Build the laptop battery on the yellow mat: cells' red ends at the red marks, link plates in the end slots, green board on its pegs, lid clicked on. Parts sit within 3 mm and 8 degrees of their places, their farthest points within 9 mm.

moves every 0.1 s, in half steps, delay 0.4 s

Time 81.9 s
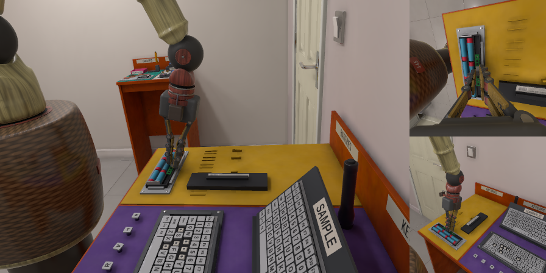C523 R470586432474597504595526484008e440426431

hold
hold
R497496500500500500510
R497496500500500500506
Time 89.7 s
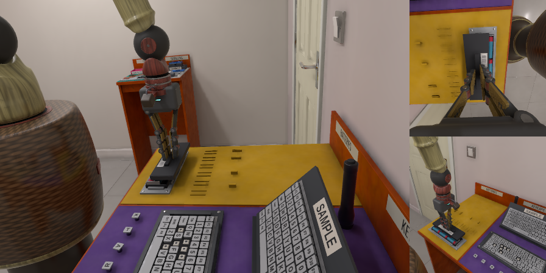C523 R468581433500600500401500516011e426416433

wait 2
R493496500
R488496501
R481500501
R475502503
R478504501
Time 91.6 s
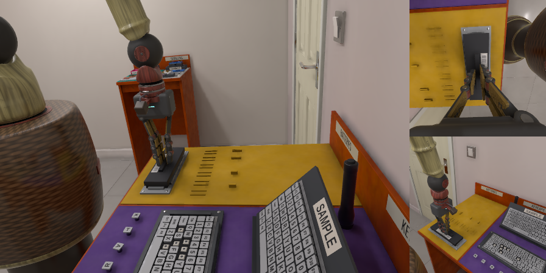C523 R464585433500600500401500516011e428417433

R497500500
R497496500
R497492500
hold
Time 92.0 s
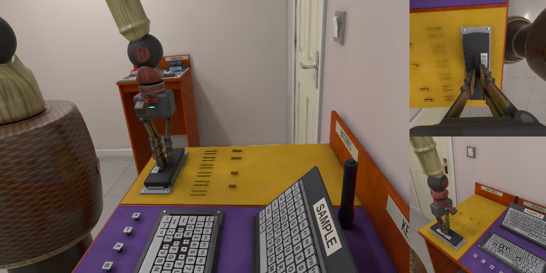C523 R464585433500600500401500516011e428418433

R497492500
hold
hold
hold
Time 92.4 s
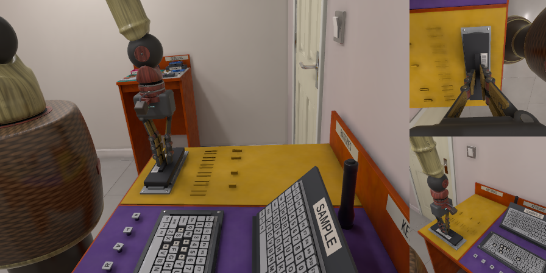C523 R464585433500600500401500516011e427417433

hold
R499500498500500500510
R497500500500500500508
hold
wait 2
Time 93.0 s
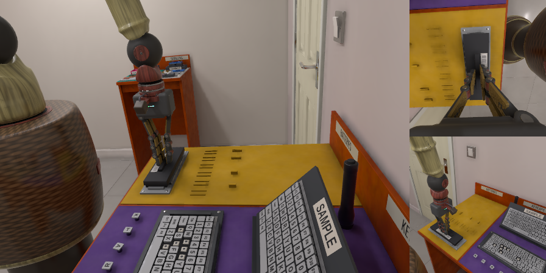C523 R463585433500600500401500516011e427417433

hold
R499496498500500500531
R500490500
R500480500
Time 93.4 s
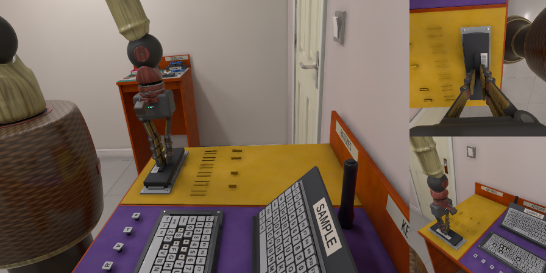C523 R463585433500600500401500516014e427417433

R497456500
R497432500
R496422498
R499428498
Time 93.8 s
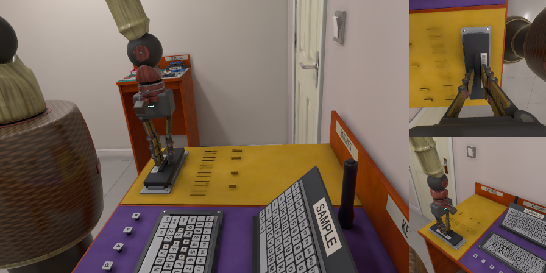C523 R464584433500600500401500516020e427417433

R499450498
R500472500
R500488500
hold
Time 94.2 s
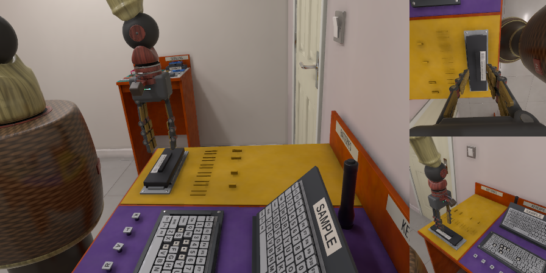C523 R463572433500600500401500516050e416409433

hold
hold
hold
hold
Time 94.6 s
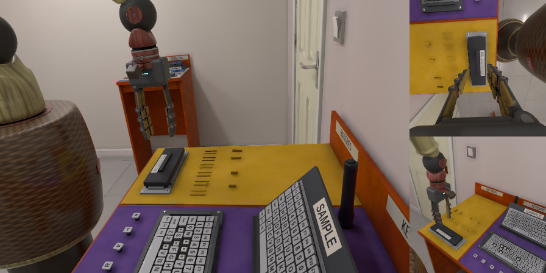C523 R464565433500600500401500516050e411405433

hold
hold
hold
hold
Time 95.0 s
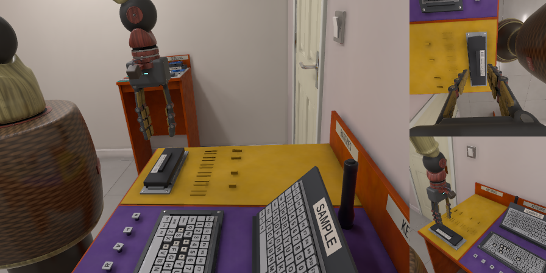C523 R464565433500600500401500516050e411405433

hold
hold
hold
hold
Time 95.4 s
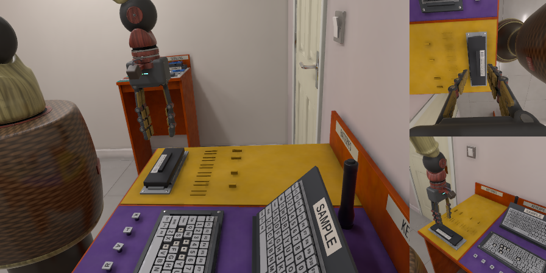C523 R464565433500600500401500516050e411405433

done
